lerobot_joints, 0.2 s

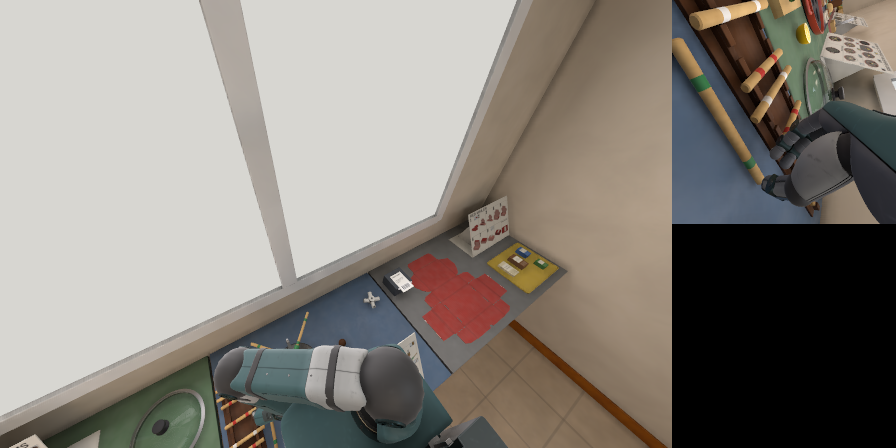R joints -53 104 98 -67 -43, 293 289 43, 49 -3 -87, 7 100 0, 18, tips 16 30 124, 24 64 125, 7 64 126. Torso joints 967. Base. Camera 13 134 1166, 65 -35 -67, -48 -88 0
{"j1.pos": -53.0, "j2.pos": 103.6, "j3.pos": 97.8, "j4.pos": -67.4, "j5.pos": -43.0, "grip.pos": 19, "thumb_x.pos": 15.5, "thumb_y.pos": 30.3, "thumb_z.pos": 124.4, "index_x.pos": 24.0, "index_y.pos": 63.6, "index_z.pos": 125.1, "middle_x.pos": 6.7, "middle_y.pos": 63.6, "middle_z.pos": 125.7, "t1.pos": 967.4, "forward.pos": 0.0, "left.pos": 0.0, "turn_left.pos": 0.0}

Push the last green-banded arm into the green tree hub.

{"j1.pos": -53.0, "j2.pos": 105.2, "j3.pos": 95.4, "j4.pos": -66.7, "j5.pos": -43.1, "grip.pos": 19, "thumb_x.pos": 15.5, "thumb_y.pos": 30.1, "thumb_z.pos": 124.5, "index_x.pos": 24.1, "index_y.pos": 63.0, "index_z.pos": 125.7, "middle_x.pos": 6.7, "middle_y.pos": 63.6, "middle_z.pos": 125.7, "t1.pos": 967.4, "forward.pos": 0.1, "left.pos": 0.0, "turn_left.pos": 0.0}
